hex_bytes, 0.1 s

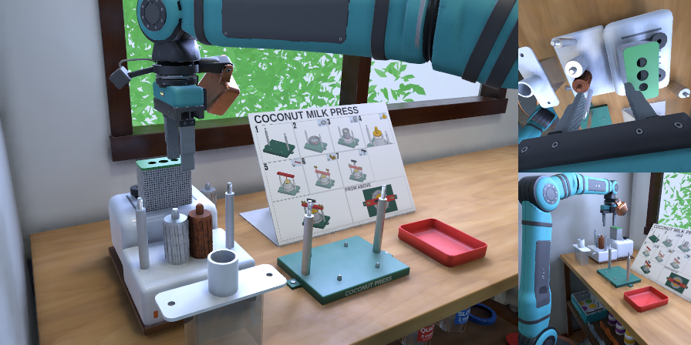R -128 205 676, 0 100 0, -49 0 87, 62. Camera 1265, 1 32 95, 100 -2 0

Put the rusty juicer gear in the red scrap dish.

7E97698E48008008007E8
